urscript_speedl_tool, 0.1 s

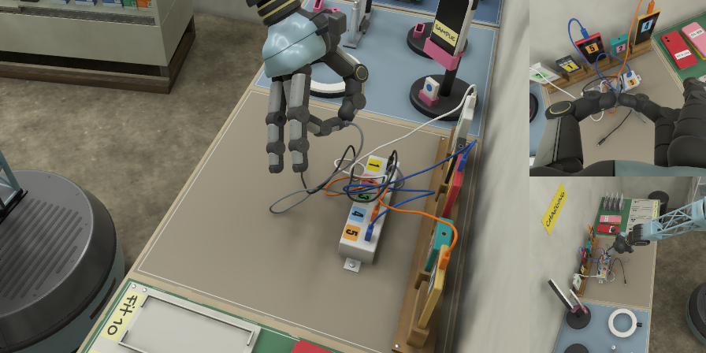R 112 528 597, 49 75 -43, -73 9 -68, 1, tips 0 -14 158, 30 112 167, 0 10 160, -30 114 166. Camera 721, 0 73 68, 100 1 0

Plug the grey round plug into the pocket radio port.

speedl(in_tool([0.150, 0.031, 0.086, 0.05, 0.70, -0.14]), a=5)
rq_move(255)
set_thumb([0.000, 0.000, 0.000])
set_index([0.000, -0.033, 0.022])
set_middle([0.000, 0.000, 0.000])
set_ring([0.000, -0.017, 0.014])
